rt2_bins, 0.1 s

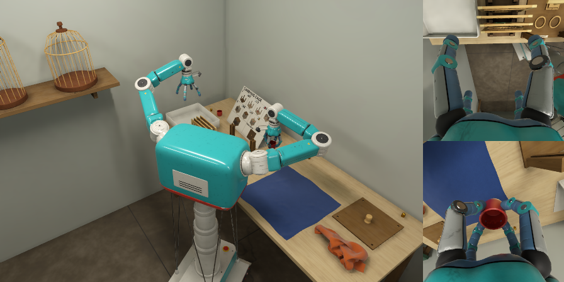R 377 -240 271, 1 -1 -100, 98 -18 1, 37, tips 0 -25 123, 25 0 123, 0 25 123, -26 0 123. L 471 351 413, 0 0 -100, 24 -97 0, 126, tips 0 73 123, 73 0 123, 0 -73 123, -73 0 123. Base. Camera -1057 -614 1353, 71 38 -59, 45 -89 -2

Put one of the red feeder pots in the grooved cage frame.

0 127 146 129 128 128 128 210 128 128 128 128 128 128 128 128 128 128 128 128 128 128 128 128 128 128 0 128 128 128 128 128 128 128 128 128 128 128 128 128 128 128
